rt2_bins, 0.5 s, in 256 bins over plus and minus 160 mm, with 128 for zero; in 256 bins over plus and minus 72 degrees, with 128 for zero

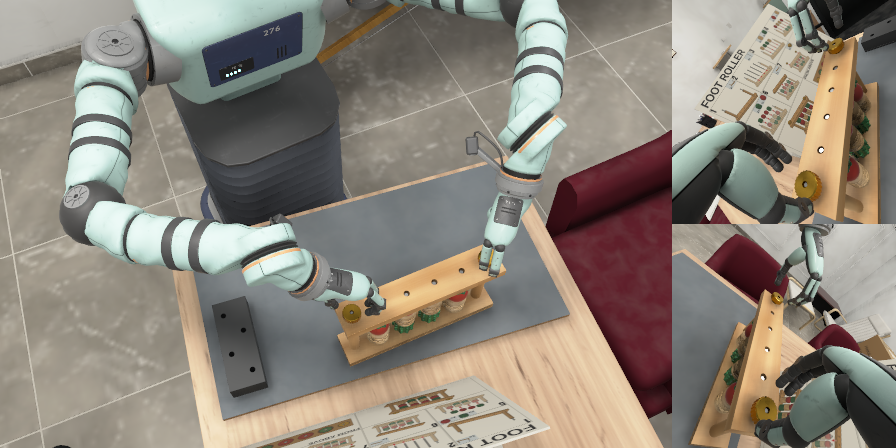R 636 -58 191, 0 -1 -100, 49 87 -1, 38, tips 13 15 105, 18 65 105, 4 66 105. L 655 173 190, 1 1 -100, -73 68 0, 40, tips 13 -14 104, 18 -66 105, 3 -67 105. Camera 990 -202 1077, -47 18 -86, 43 90 -5

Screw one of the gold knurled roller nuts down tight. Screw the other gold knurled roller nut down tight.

0 129 127 128 128 128 56 123 128 128 128 128 128 128 128 128 128 127 128 128 127 128 61 124 128 128 128 128 128 128 128 128 128
